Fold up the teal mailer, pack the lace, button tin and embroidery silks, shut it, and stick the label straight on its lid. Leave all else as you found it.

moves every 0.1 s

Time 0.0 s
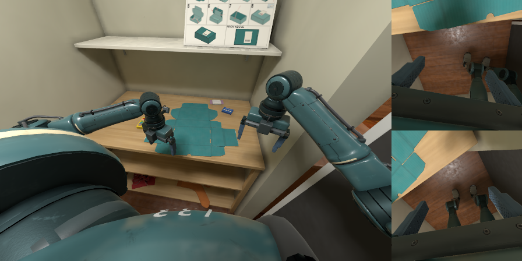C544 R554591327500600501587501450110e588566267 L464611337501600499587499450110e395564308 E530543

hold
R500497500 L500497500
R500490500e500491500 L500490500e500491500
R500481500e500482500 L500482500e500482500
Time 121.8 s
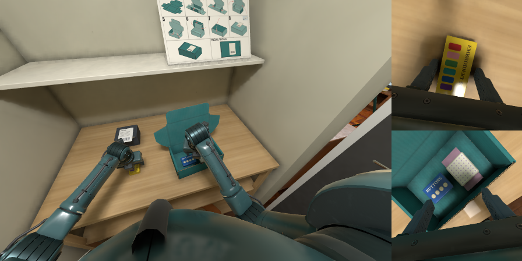C544 R503626342505594534599500487087e540613272 L421651343489594532595500531065e408602252 E486543

hold
L500500500500500500497
hold
L500500500500500500497
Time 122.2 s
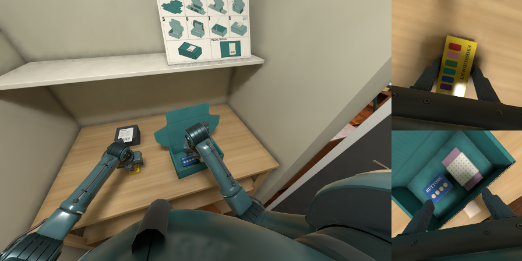C544 R503626342505594534599500487087e540613272 L421651343489594532595500531059e408602252 E486543

hold
L500500500500500500497
hold
L500500500500500500497
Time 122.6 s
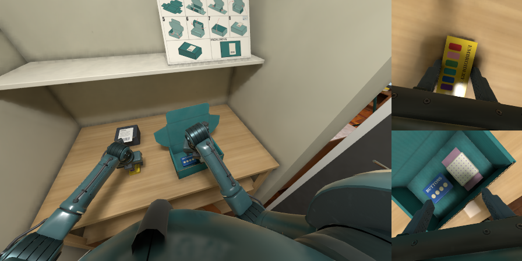C544 R503626342505594534599500487087e540613272 L421651343489594532595500531053e408602252 E486543

hold
L500500500500500500497
hold
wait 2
R519498511501494500500 L499489500
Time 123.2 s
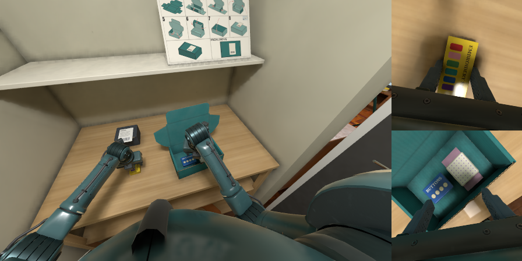C544 R503626342504594534599500488087e540613272 L421651343490594532595500531049e408602252 E486543

R539497522502489500500 L499477500501500500500
R552496529503486501500 L500464501e490492504
R555495531503484501500 L500457501
R556495532503483501500 L499452500
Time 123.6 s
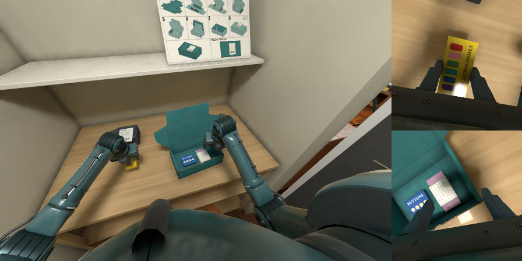C544 R525624354496592538600501509087e556612276 L420635343489594533595500531049e405599254 E486543

R557495532503483500500 L503453500
R556495531503484500500 L521468497503500499500
R554495530503484501500 L541484492505501499500
R547495526503486501500 L554493484506502499500
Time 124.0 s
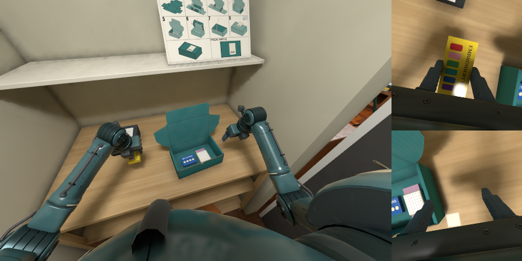C544 R549622367486591540595501533087e573607280 L432623340491592538595497530049e406598256 E486543

R538496521503489500500 L558492480507501499500
R521498512502494500500 L561494480504499499500
R507499504 L562496485501497499500
L561500500498496500500e541501523
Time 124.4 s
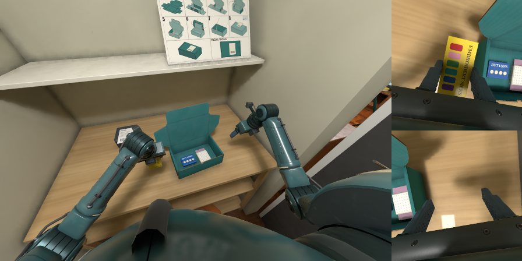C544 R556621372482590540592500540087e579604282 L457621333491590542595495532049e417604257 E486543

R500500500 L559503516496496500500
L556505527495496501500
L552506531495496501500
L544506529496497500500
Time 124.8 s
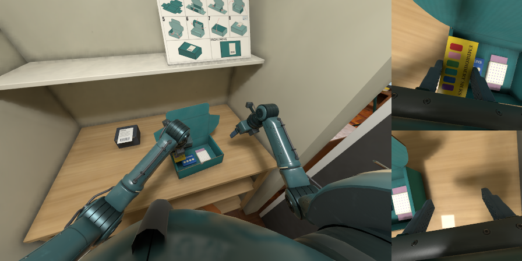C544 R557621371483590541592500540087e579604282 L478623342487593535593499537049e439599270 E486543

L534505524496498500500
L518503514
hold
L499500501
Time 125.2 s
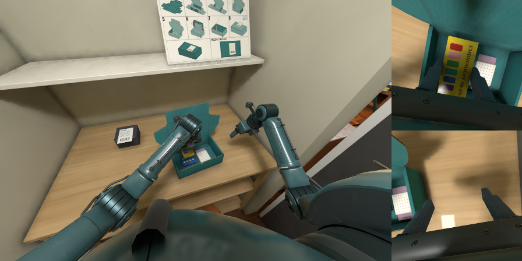C544 R556621371483590541592500540087e579604282 L487624349486594532592500539049e449593276 E486543

hold
L500503501
L501515505
L502528509500501499500
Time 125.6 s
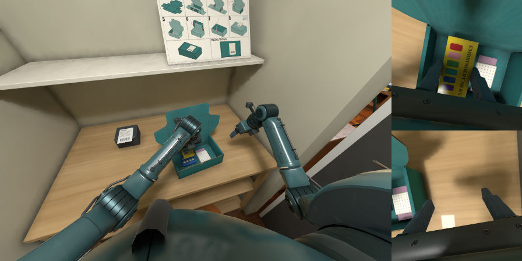C544 R556621371483590541592500540087e579604282 L488628350487594531592500539049e449593276 E486543

L502536508
L501536504501501500500
L501531501
L500525500
